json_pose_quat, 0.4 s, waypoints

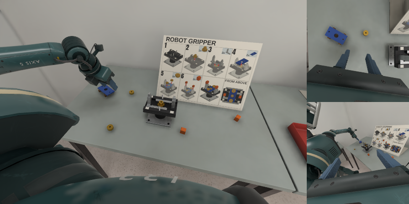R 280 -302 362, 17 97 -19, 98 -18 -5, 110. L 384 455 127, 41 6 -91, 12 -99 -1, 49. Base. Head 33 45. Camera 98 44 485, 60 38 -70, 54 -84 0
{"right": {"position": [0.280, -0.302, 0.362], "rotation": [0.422, -0.602, -0.481, -0.477], "gripper": 0.110}, "left": {"position": [0.384, 0.455, 0.127], "rotation": [0.018, -0.975, -0.058, -0.212], "gripper": 0.049}, "base": [0.000, 0.000, 0.000], "head": [0.571, 0.781]}

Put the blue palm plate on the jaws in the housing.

{"right": {"position": [0.280, -0.302, 0.363]}, "left": {"position": [0.371, 0.509, 0.098], "rotation": [0.069, -0.937, -0.276, -0.204], "gripper": 0.054}}
